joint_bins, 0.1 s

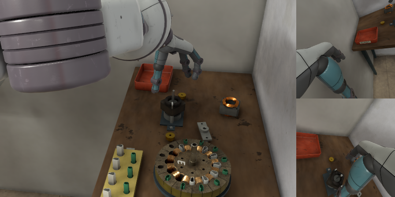R joints 131 40 -117 98 -114 48 -119, 829 -134 138, -1 0 -100, 98 18 -1, 116, tips 21 -10 152, 29 123 155, 6 129 154. L joints 49 9 5 128 11 -115 2, 642 263 138, 0 0 -100, -100 0 0, 119, tips 21 14 152, 30 -130 154, 6 -130 154. Torso joints 456. Base. Camera 377 -862 652, 37 74 -56, 89 -45 0

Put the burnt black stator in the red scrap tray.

124 128 128 128 123 126 131 208 128 131 129 129 126 128 128 126 128 128 128 128 128 128 128 128 255 128 128 128 128 128 128 128 128 128 128 128 128 128
